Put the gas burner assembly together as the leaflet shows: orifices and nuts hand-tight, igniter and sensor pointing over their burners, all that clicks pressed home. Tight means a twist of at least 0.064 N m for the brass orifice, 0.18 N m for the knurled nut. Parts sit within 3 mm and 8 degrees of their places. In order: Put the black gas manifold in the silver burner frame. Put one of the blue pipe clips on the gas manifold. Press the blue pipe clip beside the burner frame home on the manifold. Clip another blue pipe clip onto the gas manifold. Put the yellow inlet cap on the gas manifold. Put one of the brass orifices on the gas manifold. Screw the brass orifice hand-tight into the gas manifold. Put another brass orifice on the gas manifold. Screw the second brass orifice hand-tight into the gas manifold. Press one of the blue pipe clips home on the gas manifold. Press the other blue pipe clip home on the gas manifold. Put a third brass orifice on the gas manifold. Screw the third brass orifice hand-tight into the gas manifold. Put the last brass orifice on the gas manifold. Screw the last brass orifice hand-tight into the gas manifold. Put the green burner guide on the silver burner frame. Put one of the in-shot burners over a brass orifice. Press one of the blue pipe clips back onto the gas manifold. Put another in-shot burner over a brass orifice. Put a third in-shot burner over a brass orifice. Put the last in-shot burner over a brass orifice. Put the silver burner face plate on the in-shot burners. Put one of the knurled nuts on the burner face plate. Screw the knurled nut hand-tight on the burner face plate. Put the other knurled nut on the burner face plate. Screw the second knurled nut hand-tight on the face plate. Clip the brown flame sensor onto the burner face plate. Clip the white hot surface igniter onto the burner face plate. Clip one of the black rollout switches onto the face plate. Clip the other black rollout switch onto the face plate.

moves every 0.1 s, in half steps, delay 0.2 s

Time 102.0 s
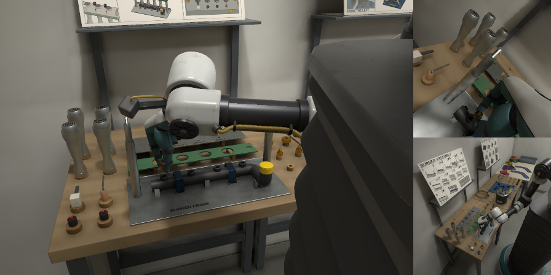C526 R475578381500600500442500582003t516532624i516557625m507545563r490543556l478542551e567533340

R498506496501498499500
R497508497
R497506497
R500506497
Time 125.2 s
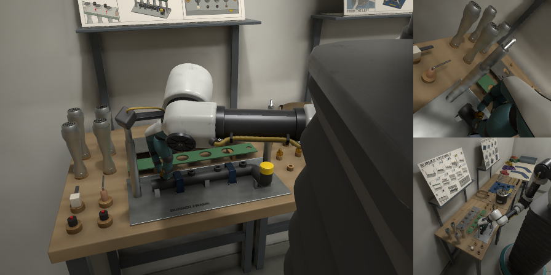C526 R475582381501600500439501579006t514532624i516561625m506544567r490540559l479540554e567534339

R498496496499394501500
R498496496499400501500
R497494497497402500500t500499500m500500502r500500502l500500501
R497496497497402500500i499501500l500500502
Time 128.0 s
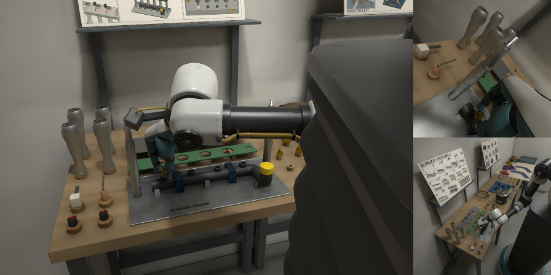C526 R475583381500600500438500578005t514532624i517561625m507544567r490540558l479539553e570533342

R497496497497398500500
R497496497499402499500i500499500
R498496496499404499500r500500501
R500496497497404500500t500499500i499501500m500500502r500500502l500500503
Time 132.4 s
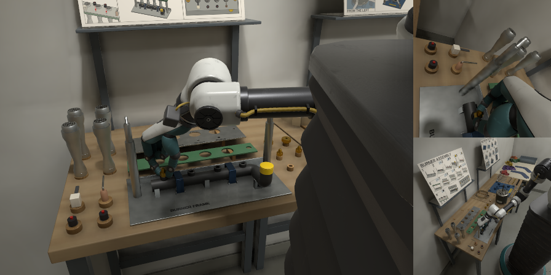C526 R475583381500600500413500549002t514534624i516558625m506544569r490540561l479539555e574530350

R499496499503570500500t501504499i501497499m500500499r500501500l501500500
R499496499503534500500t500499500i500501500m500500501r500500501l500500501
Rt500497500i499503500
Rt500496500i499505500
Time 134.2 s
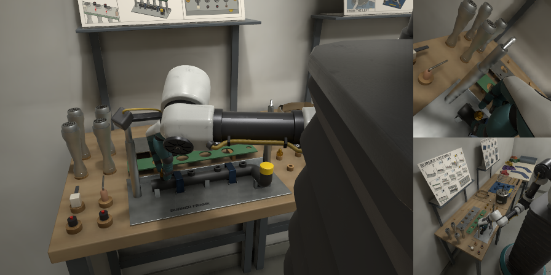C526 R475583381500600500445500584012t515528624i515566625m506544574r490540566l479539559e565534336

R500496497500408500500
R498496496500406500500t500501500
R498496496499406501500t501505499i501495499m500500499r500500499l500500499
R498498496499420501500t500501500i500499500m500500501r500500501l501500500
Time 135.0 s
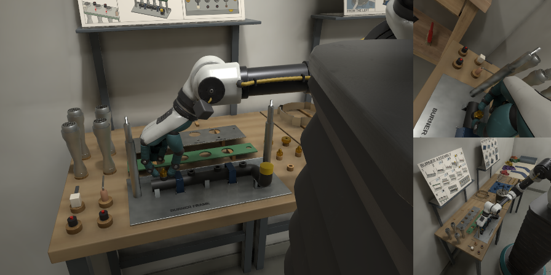C526 R475583381500600501400500494008t515530624i516563625m506544574r490540566l479539559e576522366

Rt500504500i500496500
Rt500501500i500499500r500500501l500500501
Rt500505498i500496498m500500499r500500499l500501499
Rt501509497i501492497m500500497r500500497l501500497
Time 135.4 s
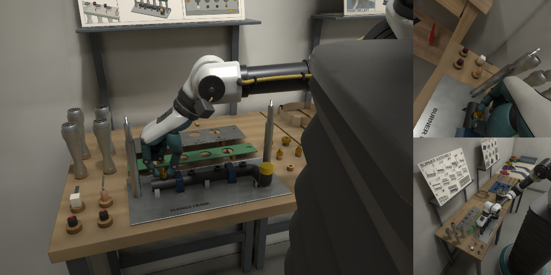C526 R475582380500600501400500493005t515532624i516561625m507544574r490541566l479539559e576521366

Rt501510497i502491497l501500497
R497498497500510500500i501492498m500500497r500500497
R499498499500536500500m500500497r500500497l501500497
R499498499500562500500m500500497
R499498499501574499500m500500497r500500497
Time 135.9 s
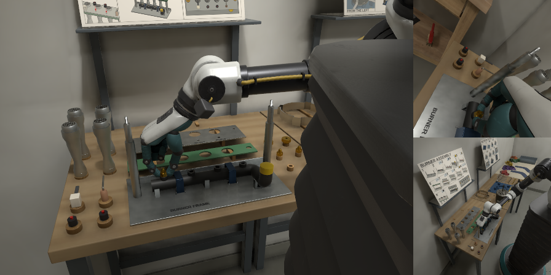C526 R475583381500600500400500495002t516534624i516559624m507544571r490540563l479539557e576521366

R499498499501576499500t501510497i502492497m500500497l500500498
R499498499501576499500m500500497r500501497
R499498499500576500500
R499498499501578501500m500500497l500501499
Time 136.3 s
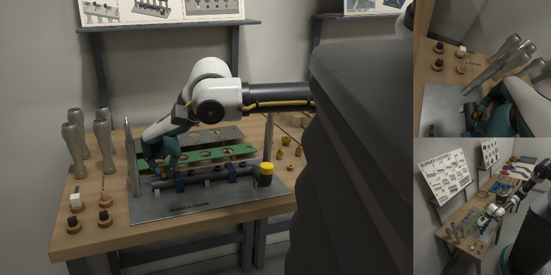C526 R475583381500600500408500538002t515534624i516558625m507544567r490540559l479539554e575528353

R499498499503576500500r499501498
R500498500501576499500
R500498500501576499500t505511497i500492498m500501499r500501499l500501499
R500498500501576499500
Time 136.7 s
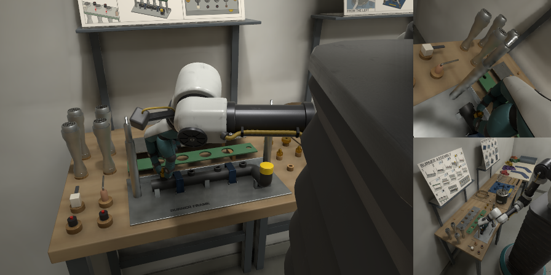C526 R475583381500600500438500579002t513534624i517558624m507544564r490541557l479540552e568533340

R501498499501566499500
R501498499500540500500t508511497r499501499l500501500
Rt505506499i500496499r500501500
Rt501501500i500499500r500499500l500499500
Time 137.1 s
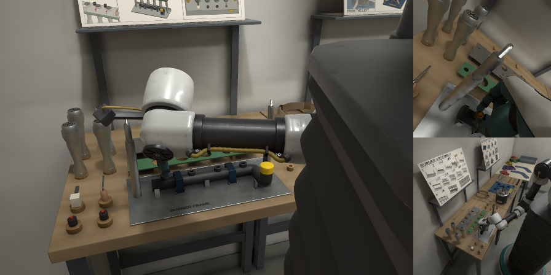C526 R475582381500600500482500598002t511534623i517558625m507545563r490542556l478541551e557535332

Rt501499500i500502500r500499500l500499500
Rt501497500i500504500
Rt501496500i500504500
hold
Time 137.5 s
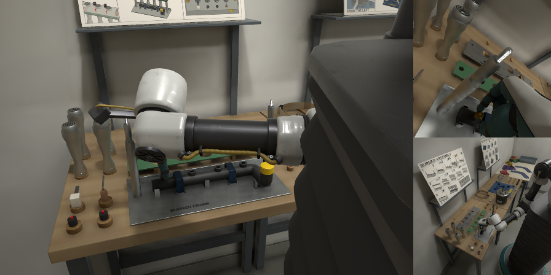C526 R475582381500600500489500599004t510533624i517559625m507545563r490542556l478541551e555535331

Rt501498500i499503500m500499503r500500502l501500502
Rt502499500m500499507r500499504l501499505
Rt503499500i499502500m500498507r500499507l500500504
Rm500498504l500499502
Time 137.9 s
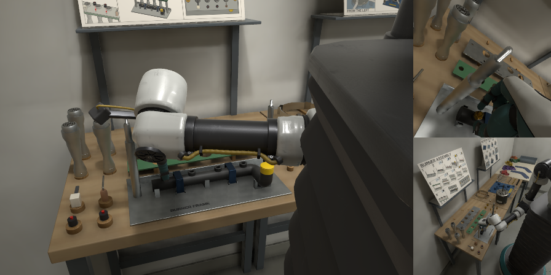C526 R476583381500600500489500599010t512529624i516563625m507545564r490542557l478541552e555535331

Ri499501500m499499503r500500504l500500502
hold
R499498499m500500502r500500502
R499498499501498499500m500501502r500500502l501500502
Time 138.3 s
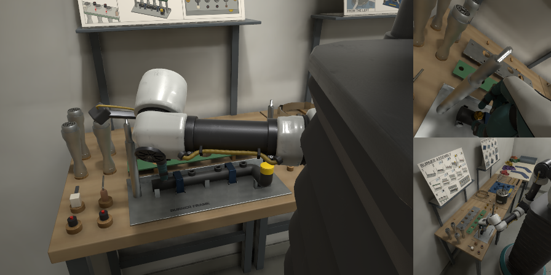C526 R475583381500600500489500599011t514528624i516565625m507542570r490540563l478540556e555535331

R499498499501474499500
R500496497500442500500t500502500i500497500m500501502l501499502
R501496499500420500500t501503500i501496499m500501501
R501496499500414500500t500501500i500498500
R501498499500436500500t501503499i501496499r500500499
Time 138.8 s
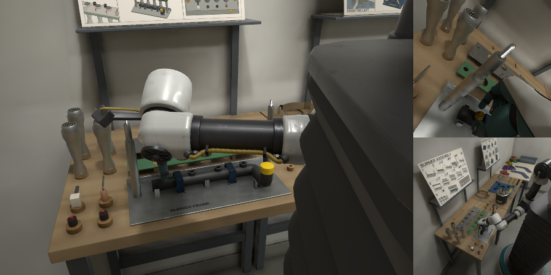C526 R475583381501600501473500596011t514528624i515566625m506543573r490540566l479539559e559535333

Rt500500501i499500501r500499500
Rt500503499i500497499r500500499
R497498497t500499501i500500501r500500501
Rt500503500i500496500r500501500
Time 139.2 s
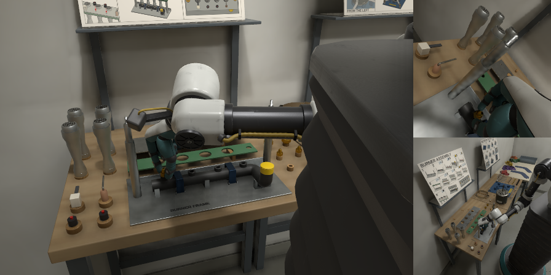C526 R476583381500600501436500577006t515531624i516562625m506544574r490540566l479539559e569533340

hold
Rt500504500i500496500
Rt501504499i501496499
Rt501510497i502490496m500500497r500500497l500501498
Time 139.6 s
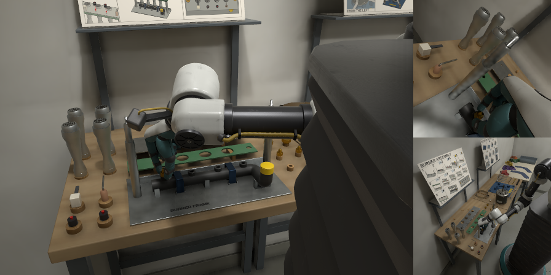C526 R475583381500600501436500577005t515532624i516560625m506544574r490541566l479539559e569533340

Rt502516495i503485494l500500497
R499498499500512500500t501516494i502485494m500500497r500500497l501500497
R499496499500528500500t501516494i502485494m500500497r500500497l501501498
R499496499500542500500m500500497r500500497l501501498
R499496499500544500500m500500497r500500497l500500498
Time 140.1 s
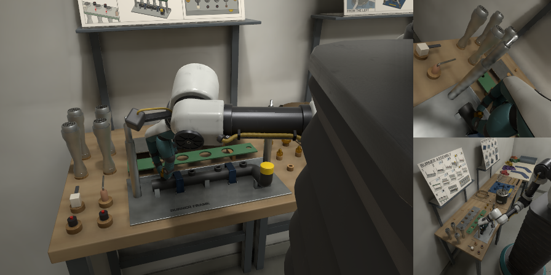C526 R475583381500600500439500580002t515534624i516558625m506544571r490541563l479539556e568533340

R500498497500544500500t503516495m500500497r500500497l500500498
R500498497500544500500
R501498499501544499500t506516495m500500497r500501497l500501498
R501496499501544499500
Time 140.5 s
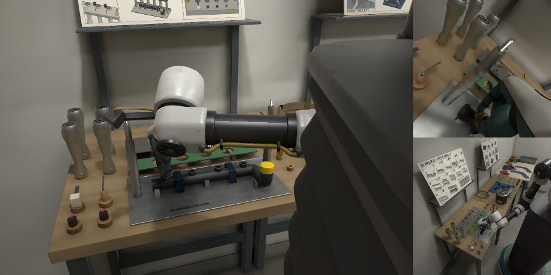C526 R475583381500600500465500594001t512534623i516557625m507544567r490541559l479540554e562535335

R501496499501532499500t508516495m500500497l500501498
Rt508514496i502488496r499501499
Rt504506499i501495499m500501500r499500500l500500501
Rt501499500i500501500m500500502r500500501
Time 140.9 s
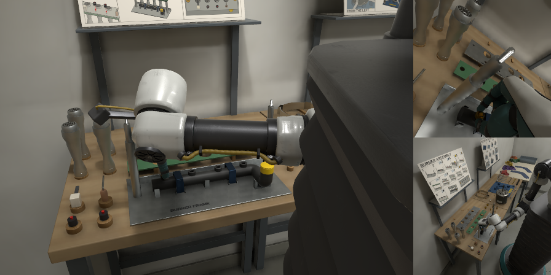C526 R475583381500600500488500599001t510534623i516557625m507544564r491541557l479541552e555535331

Rt501497500i499503500
R501498499t501496500i499505500
Rt503495500i499506500m500500502r500500502l500500502
Rt503496500i499506500m500501504
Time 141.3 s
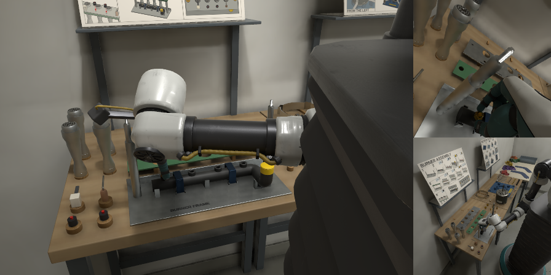C526 R475583381501600500489500599005t510531624i516560625m507544565r490542558l478541553e555535331

Rt503498500m500499507r500499506l501498503
Rl501498503
Rr500499505l500499504
Rt501500501m499500502
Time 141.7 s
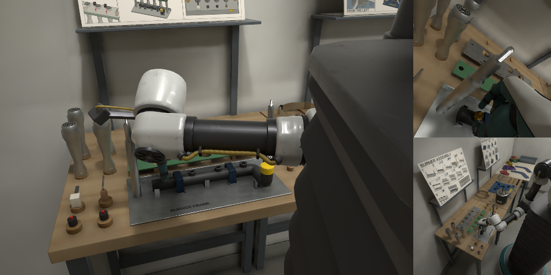C526 R476583381501600500489500599012t514527624i515566625m507544571r490541562l479540555e555535331

Rl500500502
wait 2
Rt501499500i500501500
Rm500500501
hold
Rt500499500
hold
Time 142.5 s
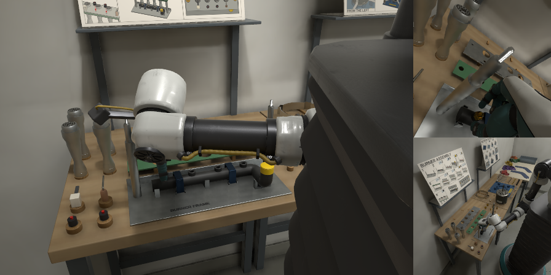C526 R475583381500600500489500599014t515526625i515568625m506543574r490540566l479539559e555535331

hold
R500476497
R500458500500496500500
R502450510500484500500
R505460521500470500500
R505470530500460500500
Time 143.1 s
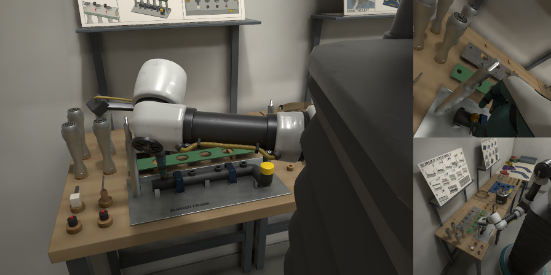C526 R475579381500600501488500599014t515526625i515568625m506543574r490540566l479539559e555535332

R505482530500458500500
R505488530500458500500
R506492528500458500500
R506494531500458500500
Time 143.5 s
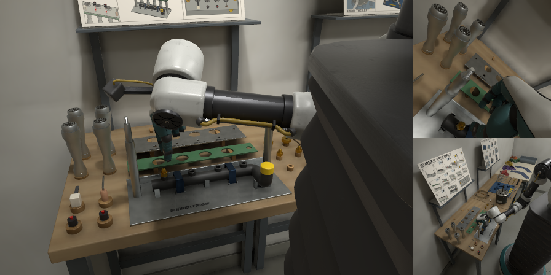C526 R477573387500600500463500593014t515526625i515568625m506543574r490540566l479539559e562534341

R508496530500456500500
R508498530500456500500
R509498531500458500500
R509500531500458500500
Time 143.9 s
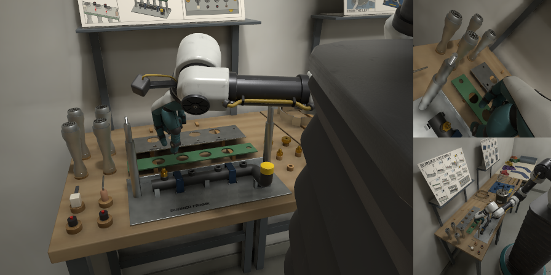C526 R478573392501600501440500580014t515526625i515568625m506543574r490540566l479539559e571528355

R509500531499458501500
R511500529499458501500
R512500531500458500500
R513502532500458500500
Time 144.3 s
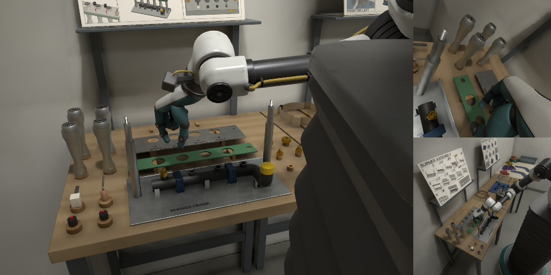C526 R480573399500600500418500557014t515526625i515568625m506543574r490540566l479539559e579518370

R513502532500458500500
R516504532500458500500
R516504532500458500500
R521506533500458500500
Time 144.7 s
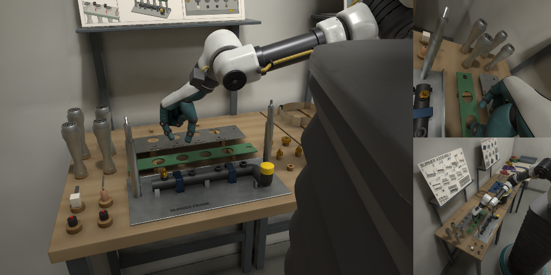C526 R482574405500600500406500535014t515526625i515568625m506543574r490540566l479539559e582505383

R521504533500458500500t500499500i500501500
R525506532499458499500
R526506531499458499500
R528506529500460500500
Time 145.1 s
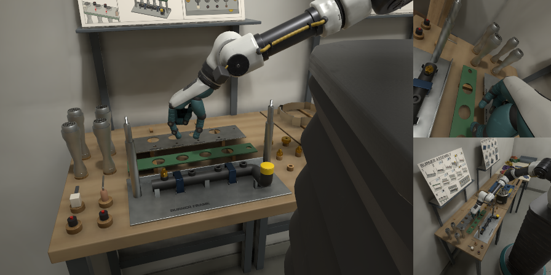C526 R487576413500600501400500503015t515525625i515568625m506543574r490540566l479539559e581493392

R530506529500460500500
R533504526500458500500
R536504523499456499500
R539504520500456500500
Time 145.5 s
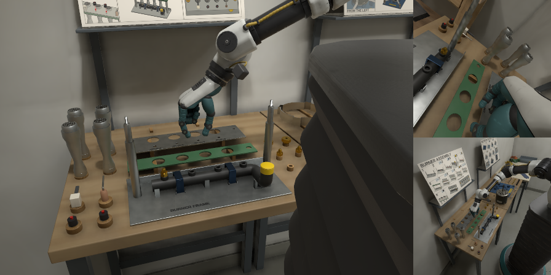C526 R493578419500600501403501477016t515525625i516569625m506543574r490540566l479539559e576484398

R539506518500456500500t500499500
R541506515500456500500
R543506513499456499500
R545504510499456499500
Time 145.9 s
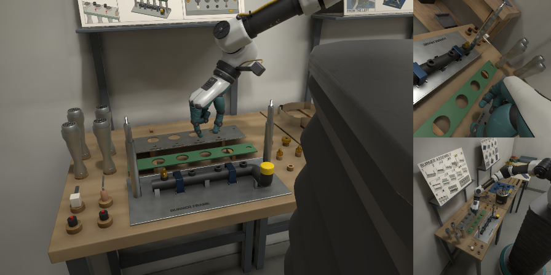C526 R499579423500600501412501453016t515525625i516569625m506543574r490540566l479539559e573485399

R547502506499458499500i499501500
R547502503500458500500
R545502499501458499500
R542500496501458499500
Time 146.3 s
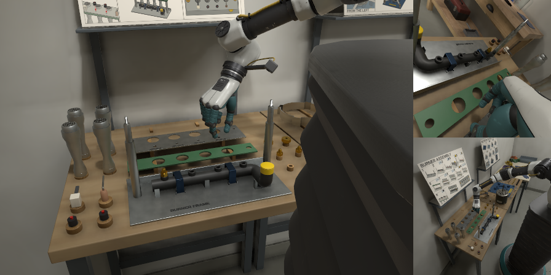C526 R509581426500600500432500427017t515524625i515569625m506543574r490540566l479539559e569489397

R544498495500456497500
R544496492499456499500
R542496488500458500500
R542496485500458500500
